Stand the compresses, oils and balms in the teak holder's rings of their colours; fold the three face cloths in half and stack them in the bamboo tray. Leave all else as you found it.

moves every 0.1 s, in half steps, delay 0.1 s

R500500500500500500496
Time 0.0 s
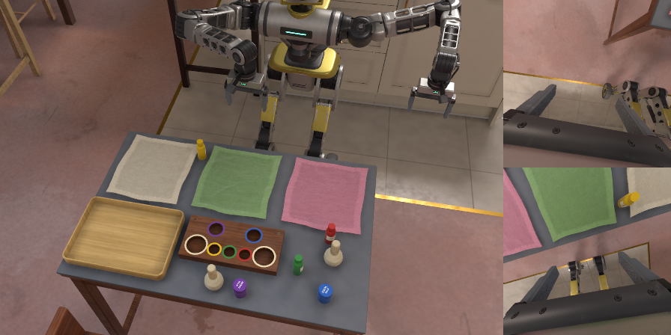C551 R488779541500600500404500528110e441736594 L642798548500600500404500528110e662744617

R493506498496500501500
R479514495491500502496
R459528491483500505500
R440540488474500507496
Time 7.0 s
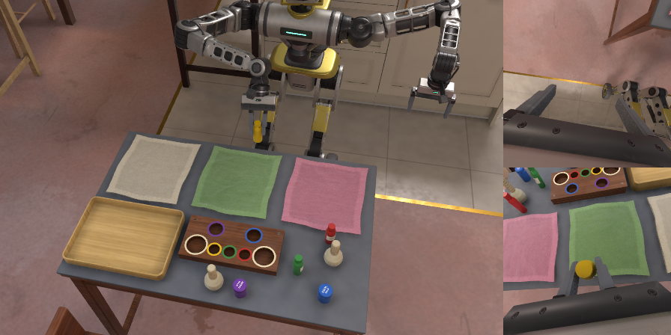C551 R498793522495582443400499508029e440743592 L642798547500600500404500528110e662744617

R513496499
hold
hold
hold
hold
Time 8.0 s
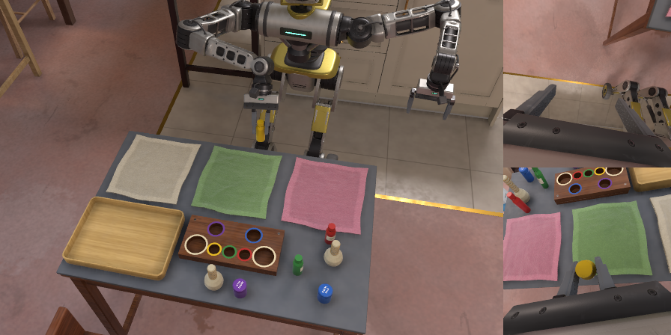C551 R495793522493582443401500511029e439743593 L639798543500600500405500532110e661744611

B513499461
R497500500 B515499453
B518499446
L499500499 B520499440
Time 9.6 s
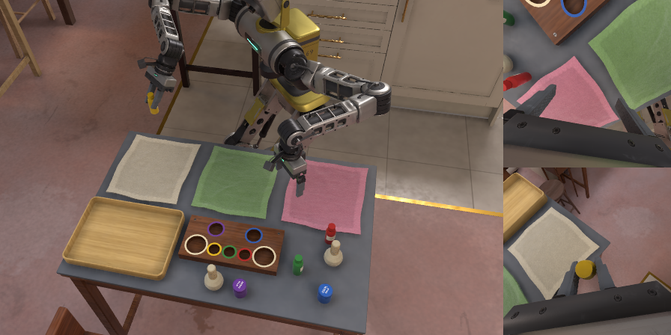C551 R397793565454582465439500580029e409743657 L510798475500600500457500590110e571745504

B521499435
B519499440
L503500500 B517499447
B515499454
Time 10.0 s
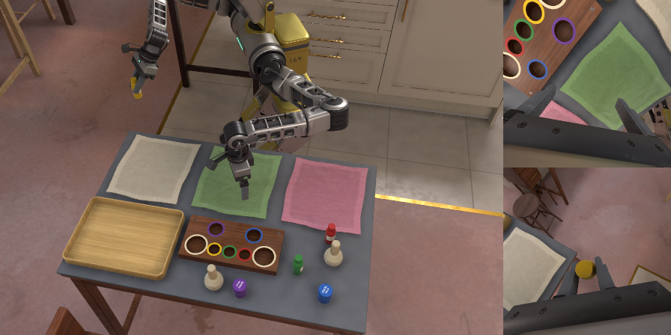C551 R381793585448582475456500590029e410743673 L475798476500600500475500597110e542745493

R501498499 B512499462
B509500470
R501498499 B507500479
L501500499 B504500488
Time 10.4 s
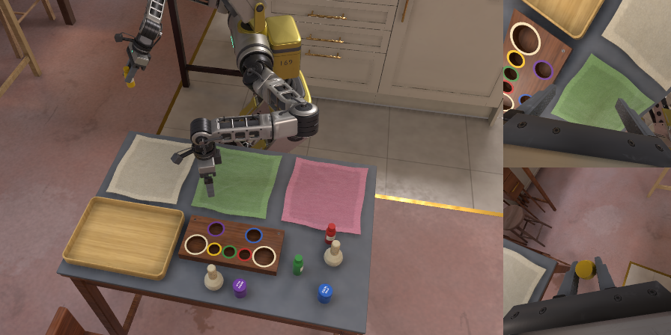C551 R374793598446582480466500594029e412743681 L456798479500600500486500599110e526745489

R500500497 L501500499
L504498499 B502500505
B505500515
B509500524
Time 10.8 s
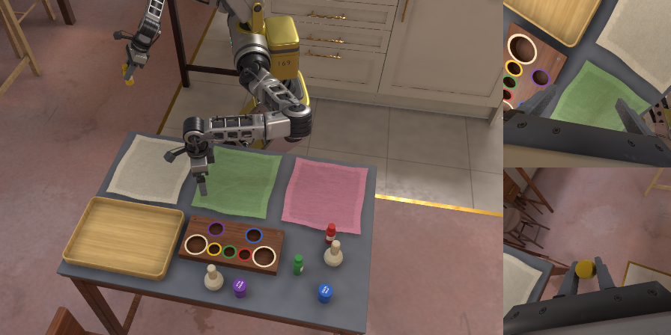C551 R373793598446582481466500594029e410743679 L455798479500600500486500599110e527744490

B512501532
R501500499 B514501540
R500500497 L501502499 B516501548
B519501556
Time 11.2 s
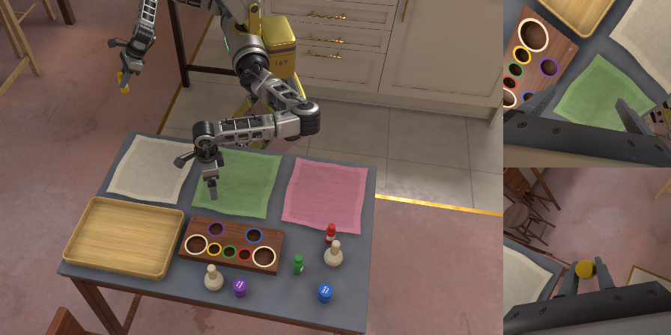C551 R370793583448582475456500590029e397743667 L464798474500600500476500597110e535744492

B522501562
B524501568
B525501572
R501500499 L503500500 B526502576
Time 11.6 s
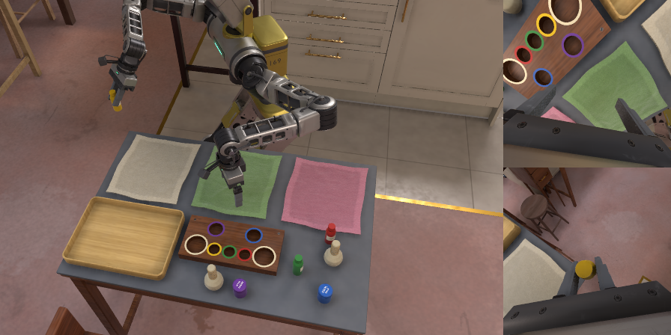C551 R368793556454582466440500580029e378743642 L482798467500600500458500591110e549744499

B527502579
B528502581
B528502582
B528503582
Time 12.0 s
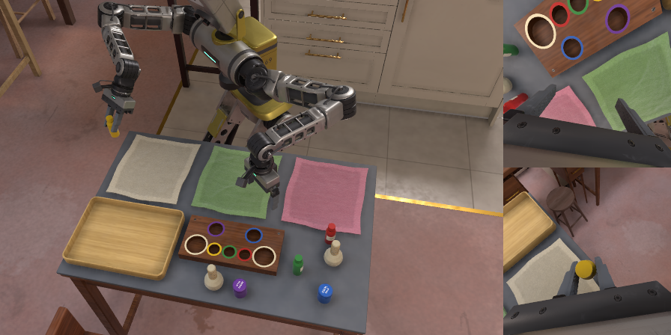C551 R374793523464582456423500563029e363743608 L506798464500600500437500578110e563744511

B528503581
B527502578
B526501575
B524501571
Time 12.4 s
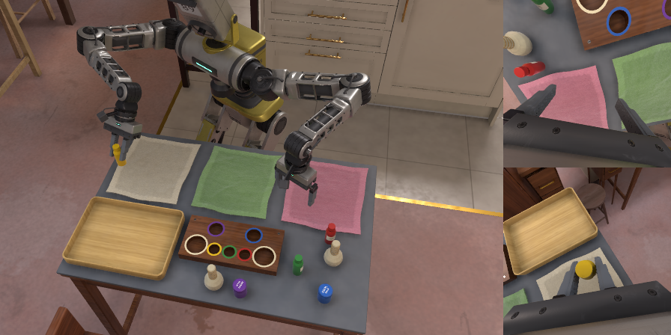C551 R388793492475582448410500543029e356743573 L530798466500600500420500561110e574744526

B522502567
B521502561
L500500500 B519501554
R499498501 B516500546
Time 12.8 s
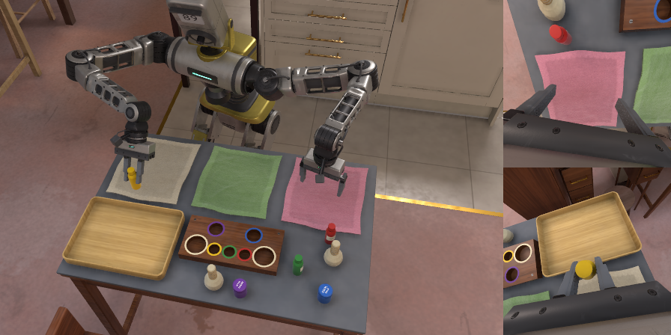C551 R404793470486582444403500524029e357743544 L549798472500600500410500544110e580744538

L499498499 B513500539
R499498501 B510500531
B508500522
B505500513
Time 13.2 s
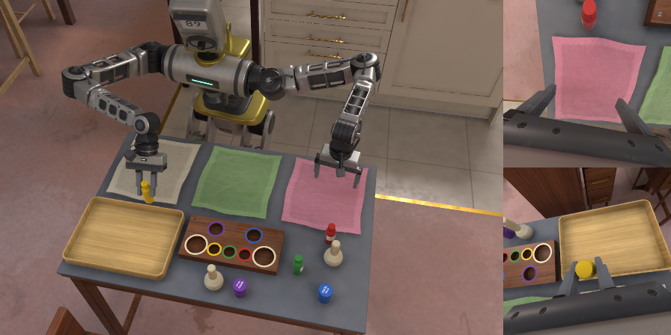C551 R415793459492582443401500513029e360743530 L559798477500600500406500533110e582744545

R499500501 L497500500
R499500501
hold
hold
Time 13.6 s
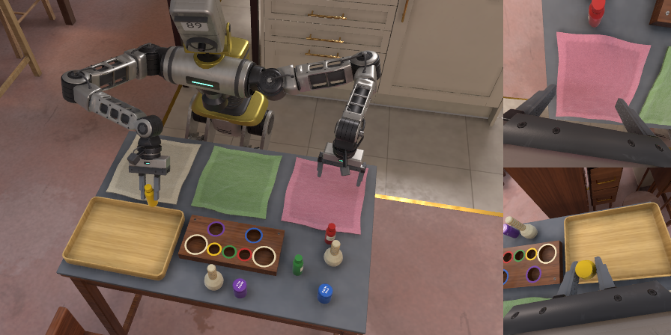C551 R416793458493582443401500512029e360743529 L559798477500600500405500532110e582744546

hold
R509500495500498500500
R519502488500496500500
R532504481500492500500
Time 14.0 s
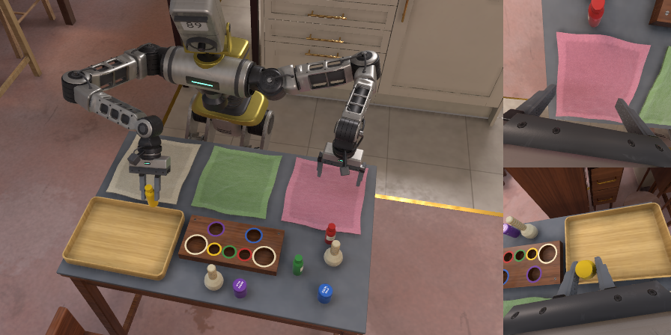C551 R417793457494582443401500511029e361744528 L559798477500600500405500532110e582744546

R543506473500490500500
R557506464500488500500
R567508457500484500500
R574508453499482499500
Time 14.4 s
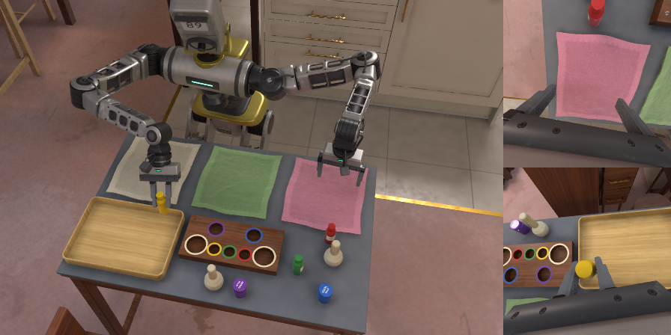C551 R429795449499582443400499501029e370745521 L559798477500600500405500532110e582744546

R577510453499482499500
R577508453500482500500
R575508452500482500500
R575510452499482499500
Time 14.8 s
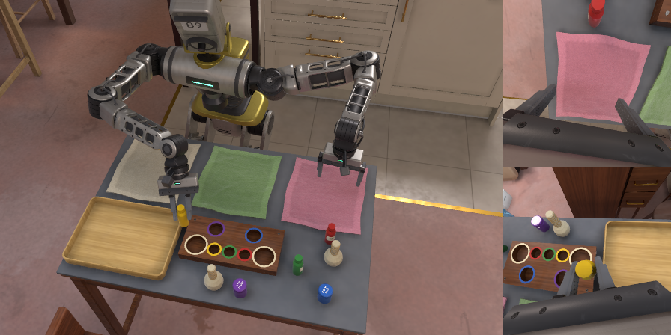C551 R446797439507582444401500488029e385749514 L559798477500600500405500532110e582744546

R573514455499482499500
R564524460497486500500
R554534467499490501500
R538540476500494500500
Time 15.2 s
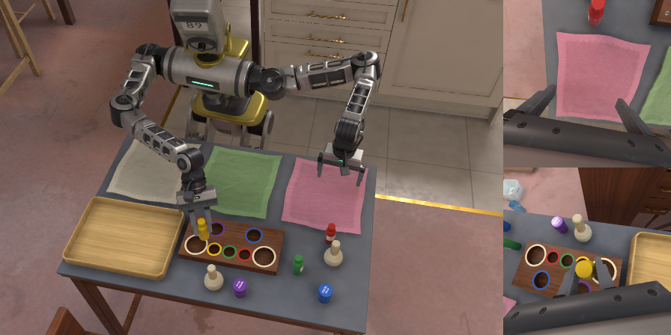C551 R460802430512582444403500478029e401755511 L559798477500600500405500532110e582744546

R523542484
R510534490
R507524496
R504512499
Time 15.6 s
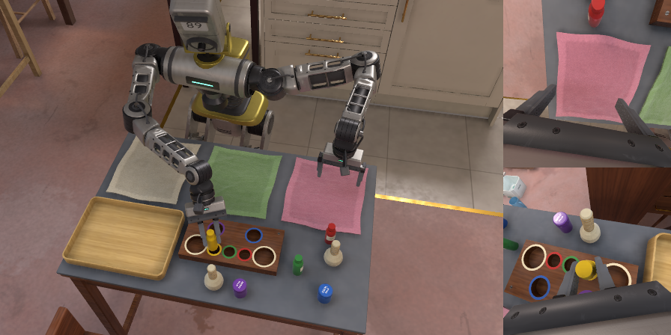C551 R463809428513582445403500477029e406760511 L559798477500600500405500532110e582744546

hold
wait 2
R499504499
R500508497
R501512499
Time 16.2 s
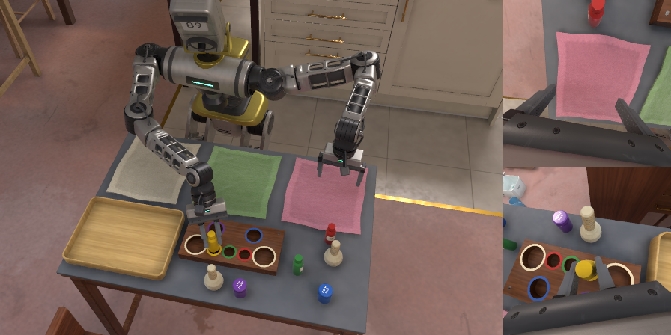C551 R463811427513582445403500477029e407761511 L559798477500600500405500532110e582744546

R500510500
R499510501
R499512501
R500512500
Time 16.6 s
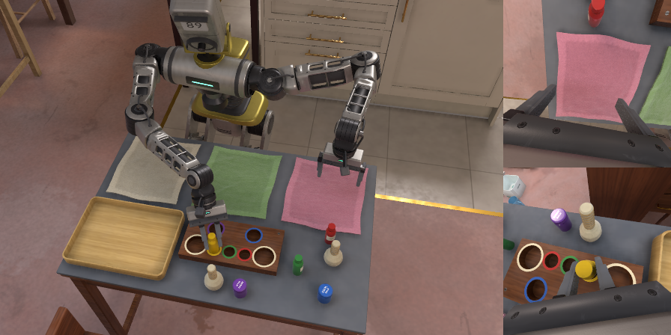C551 R463813428513582445403500477029e407762511 L559798477500600500405500532110e582744546

R500510500
R500508500
R500510500
R500510500
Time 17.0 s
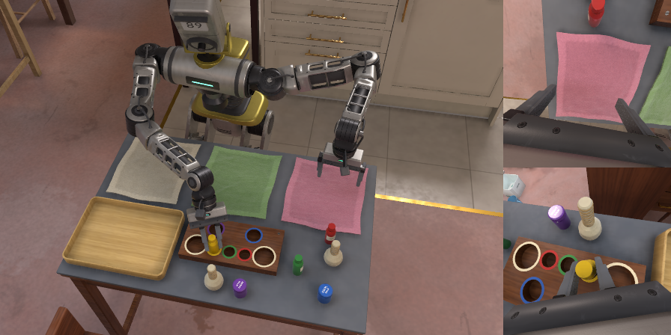C551 R463816427513582445403500477029e407763511 L559798477500600500405500532110e582744546

R500510500
R500514500
R500500500500500500500
hold
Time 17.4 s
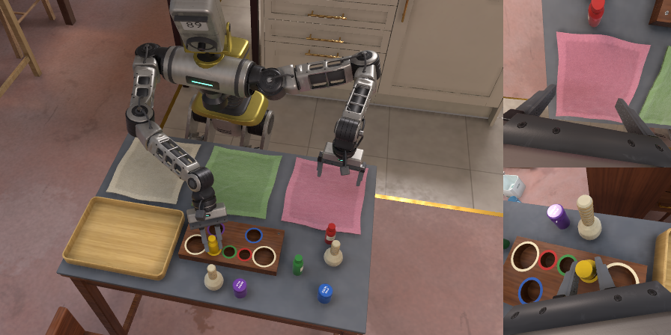C551 R463816428514582444403500477029e407763511 L559798478500600500405500532110e582744546

hold
hold
hold
hold
R500500500500500500517
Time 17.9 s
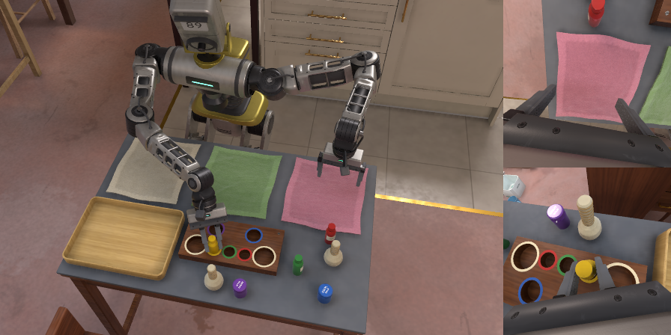C551 R463816427513582444403500477029e407763511 L559798477500600500405500532110e582744546

hold
hold
hold
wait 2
R498490504 L493498490499500501460
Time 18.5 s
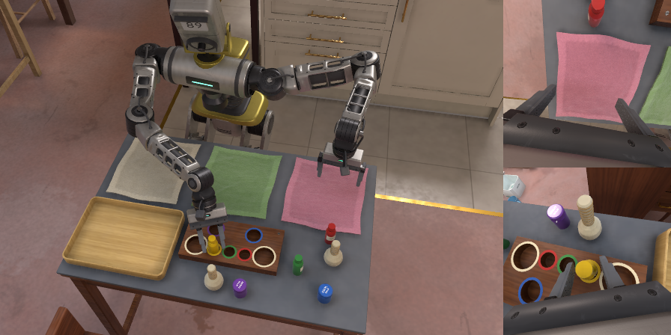C551 R463816427513582444403500477046e407763511 L559798477500600500405500532110e582744546

R498478510 L484494480496498501460
R497464514 L474490466496496501460
R494454520 L466486455494496503479
R485446528503504500500 L451484442491496502500
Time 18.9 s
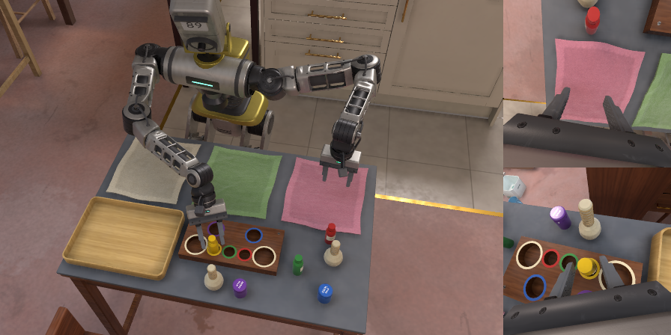C551 R463810430513582444403500477046e403758511 L555796472499600497405500531051e582748539

R479442539506510500500 L439482434489496502500
R468448548508516500500 L429482432489496502500
R460458556510522502500 L423482432490498504500
R452464560513526502500 L421482432490500504500
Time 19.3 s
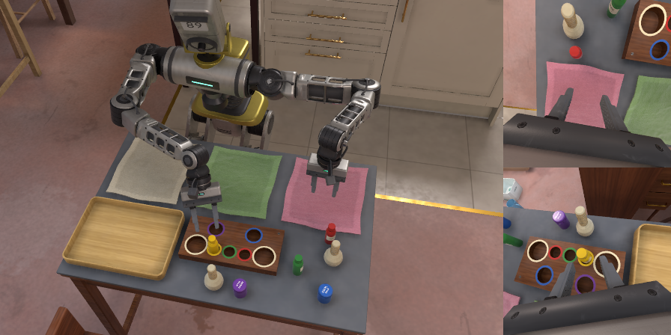C551 R457799439508584447401501485046e394749513 L541792458497599490404500528050e578763518

R450466560513526502500 L419486436490500504500e441556404
R447474560513528499500 L420490443491500502500e448520426
R444484560513530496500 L423494449493500501500e454498442
R440494561513532496500 L427498453493500501500e457494450
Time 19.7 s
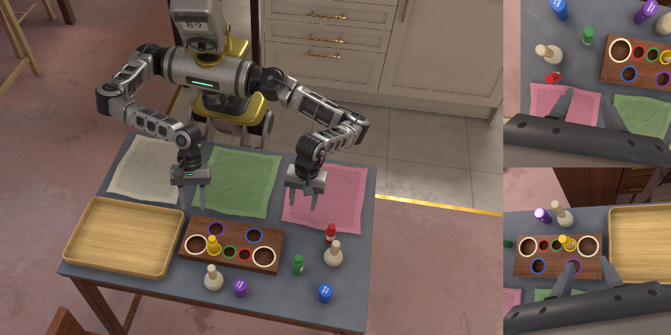C551 R446792452498588453400501506046e384742516 L524789445495599484404500528050e566770501

R435498560513534496500 L428502458493498501500e457496453
R434502561513534496500 L429504459493498501500e455496457
R434500561514534495500 L429502459493498501500e456494462
R435500560513534493500 L429504462493500504500
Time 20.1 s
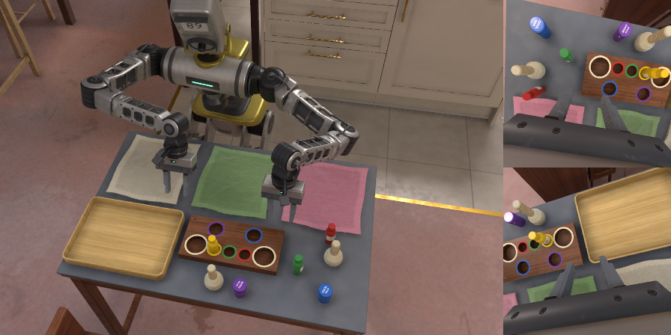C551 R432791465491592462405503530046e373740521 L509789435495598479404500527050e556769491

R435504560512534495500 L431504461494500503500
R435500560513536496500 L429502459493498501500
R437500561513536496500 L429504462493498501500
R438500560512534495500 L432504462494498503500
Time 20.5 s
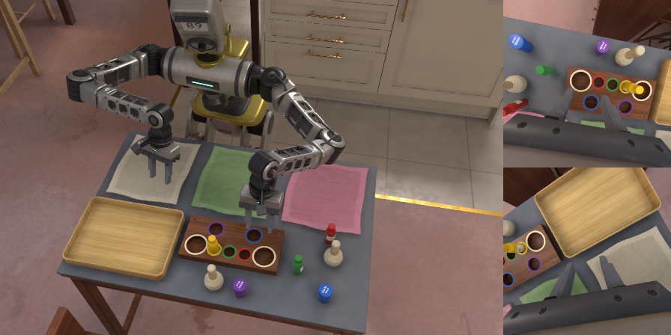C551 R418791478486596474416503554046e361740529 L493790427494596474403501526050e543769483

R440502559512534495500 L435504462494498503500
R445504556512534495500 L442504467493500501500
R453506549509534495500 L453506473
R463508542505534493500 L467508479496500501500
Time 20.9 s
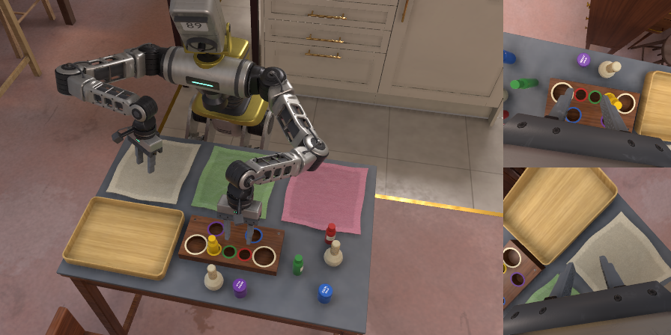C551 R406792491485598485432501574046e352741537 L480791419493595470403500525050e532769478

R467512538505534493500 L475508485
R470514536505534493500 L482510487
R470514536503536492500 L482510487
R470512536503536492500 L482510487
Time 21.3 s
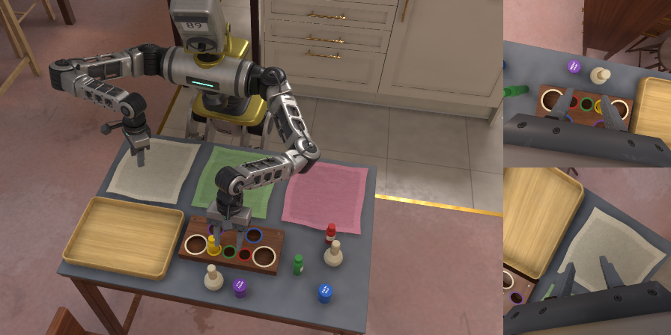C551 R399794499488599491454502589046e345744545 L475793415492595469403500525050e528769477

R472512534502534493500e474502540 L481508488499500501500
R472514534502534493500e476504542 L482508487
R472512534502536493500 L482510487497500500500
R472512534503536492500 L481510488
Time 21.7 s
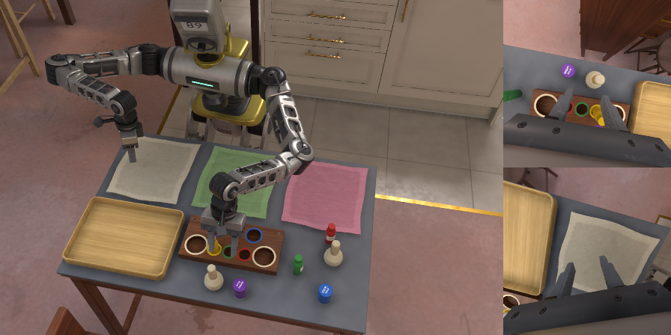C551 R393797506492600495479503598046e339746554 L471795413492595469403500525050e523769476

R472512534503534492500 L482510489
R473512533502534493500 L483508488499500501500
R475512532503532494500 L483508488
R478510526503528494500 L485508490
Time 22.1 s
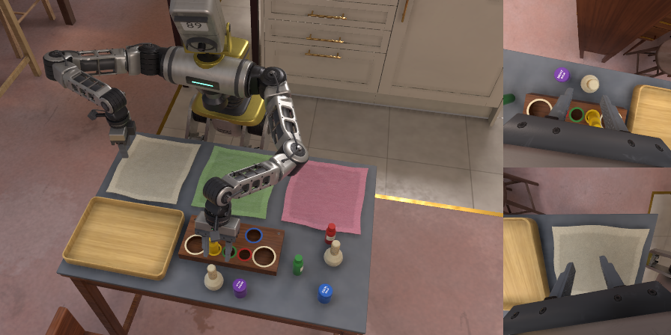C551 R387800514497600498505502600046e334749564 L467797410492594467403500525050e519769476

R482508522502522496500 L486506491
R488506517502516496500 L492504494
R491504511500510497500 L496502496
hold
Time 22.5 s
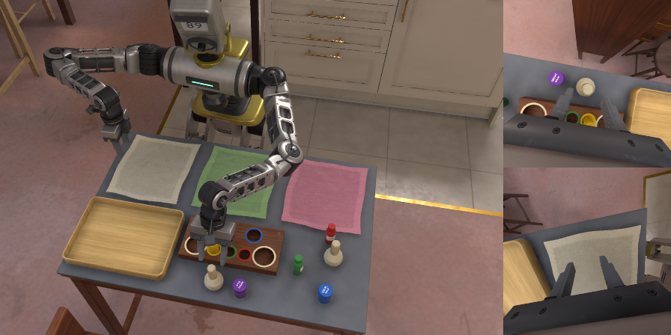C551 R383801518500600500520500598046e332751570 L465798408492594467403500525050e517769475

R499500501500502500500
R500500500
hold
L500502500
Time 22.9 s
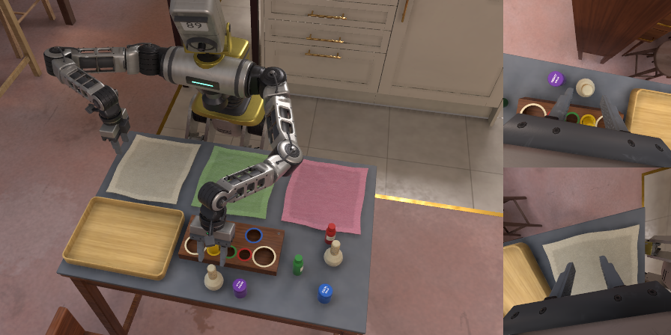C551 R383802518500600500522500598046e332751570 L464799408492594467403500525050e517769475

L499510499
L497520494
L496532490
L496544487497500500500
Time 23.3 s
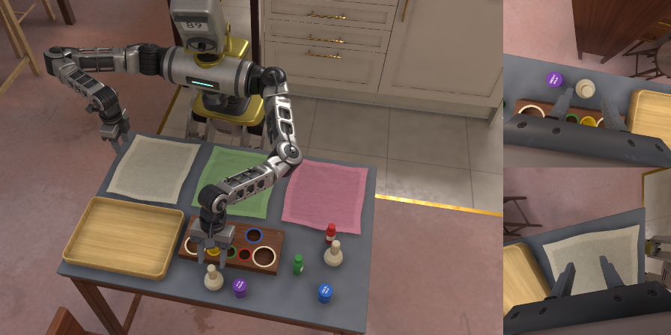C551 R383802518500600500522500598046e332751570 L464802407492594467403500525050e516771475

L496550487
L496548487
L498536491
L499524493
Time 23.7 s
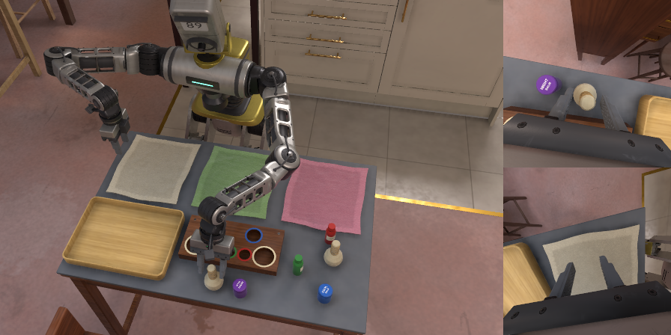C551 R383802518500600500522500598046e332751570 L463812404492594466403500525050e515775476

L499512496
hold
L500500500
hold
L500500500500500500496
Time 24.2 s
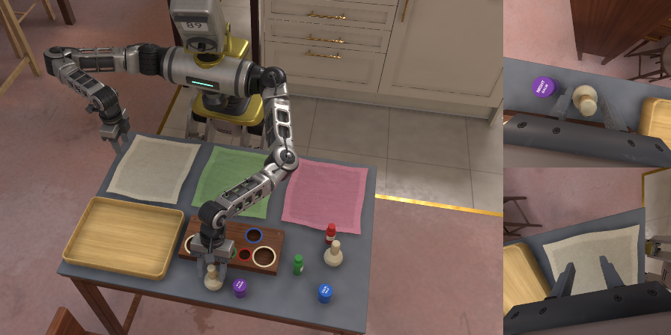C551 R383802518500600500522500598046e332751570 L463814404492594466403500525050e514776476

L501500501501500501500
L501500501501500501496
hold
L500500500500500500496
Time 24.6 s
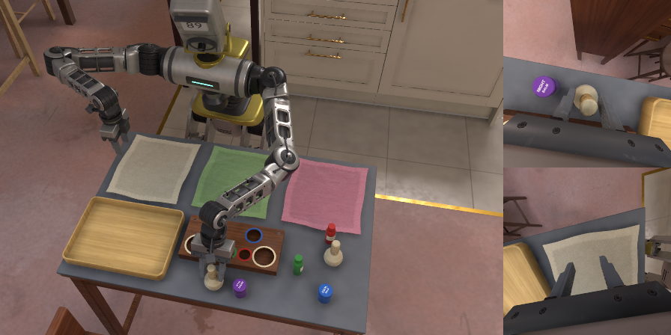C551 R383802518500600500522500598046e332751570 L463814404491594467403500525042e514776476

hold
L500500500500500500496
hold
L500500500500500500496
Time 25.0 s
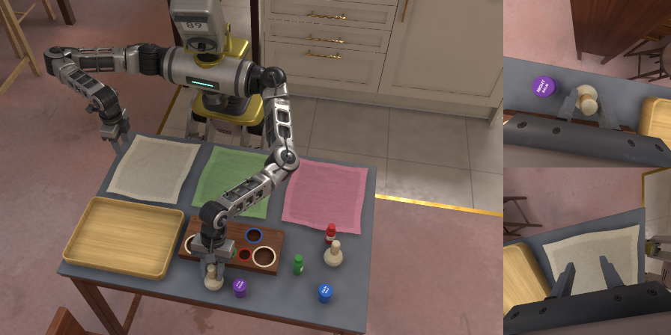C551 R383802518500600500522500598046e332751570 L463814404491594467403500525034e514776476

hold
L500500500500500500496
hold
L500500500500500500496
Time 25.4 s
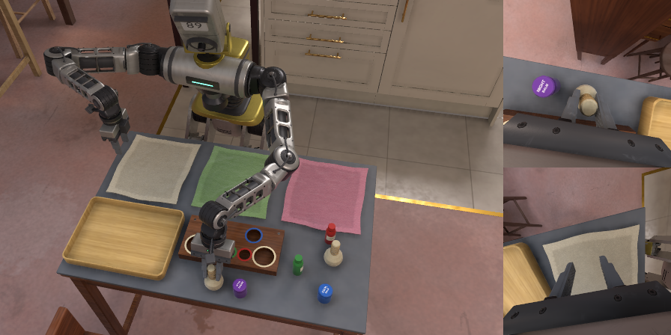C551 R383802518500600500522500598046e332751570 L463814404491594467403500525026e514776476

hold
L500500500500500500496
L499494501
L497484500500500500496
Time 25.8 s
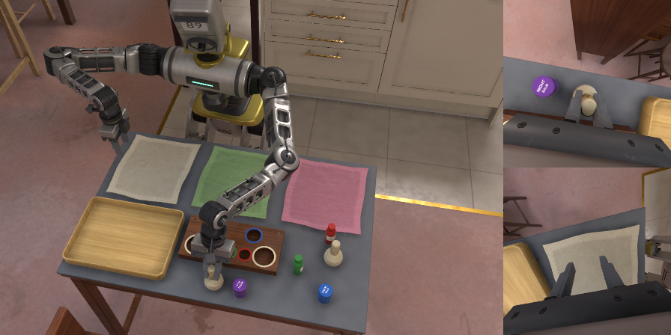C551 R383802518500600500522500598046e332751570 L463814404491594467403500525019e514776476

L494470500
L491460502501500499496
L481454509501502499500e486472497
L470456514500504500497e486472497
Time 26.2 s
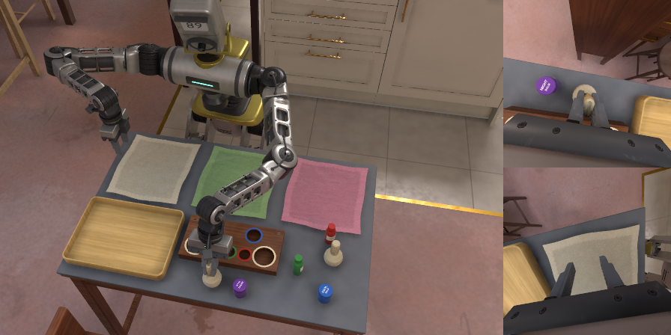C551 R383802518500600500522500598046e332751570 L461806405491594467403500525012e512771475

L457464521500506500500
L444476528500506500497
L444482533500506500500
L450488541500506500500
